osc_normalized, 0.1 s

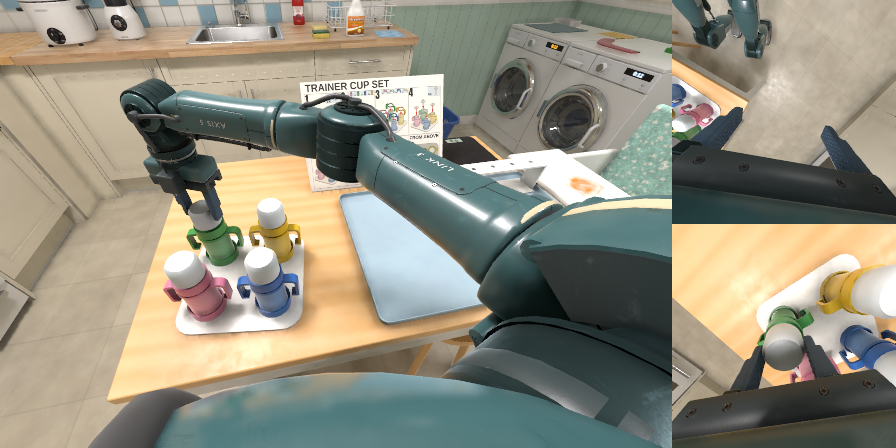R 585 -29 149, 0 0 -100, -72 -70 0, 53. L 262 361 372, 0 0 -100, 0 100 0, 110. Base. Head -32 45. Camera 98 -43 519, 60 -37 -71, -53 -85 0

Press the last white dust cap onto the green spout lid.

[-0.002, 0.000, -0.027, 0.000, 0.000, 0.000, 0.24, 0.000, 0.000, 0.000, 0.000, 0.000, 0.000, -1.00, 0.000, 0.000, 0.000, 0.000, 0.000]
